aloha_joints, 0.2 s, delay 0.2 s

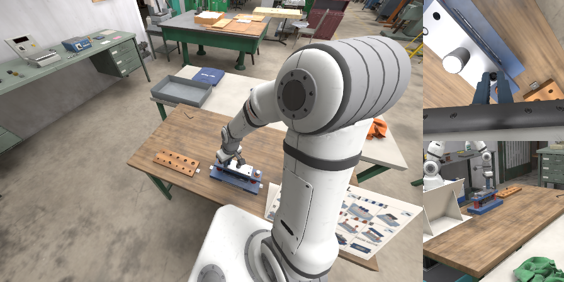R joints -42 21 131 0 29 165, 343 260 139, -1 0 -100, -84 54 1, 10. Torso joints 582. Base. Camera -8 182 766, 56 26 -78, 42 -91 0
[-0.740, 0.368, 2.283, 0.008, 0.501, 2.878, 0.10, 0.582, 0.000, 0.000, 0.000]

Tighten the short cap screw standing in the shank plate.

[-0.741, 0.369, 2.283, 0.007, 0.501, 2.881, 0.19, 0.582, 0.000, 0.000, 0.000]
